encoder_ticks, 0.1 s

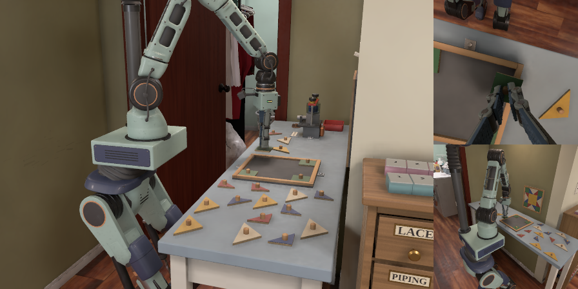R joints -26 19 6 120 -2 41 4, 372 215 70, 0 1 -100, -50 87 1, 11. Torso joints 337. Base. Camera 668 -1214 461, -30 92 -27, 95 31 0
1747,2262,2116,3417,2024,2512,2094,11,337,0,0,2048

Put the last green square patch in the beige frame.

1755,2255,2116,3447,2015,2494,2070,0,337,0,0,2048
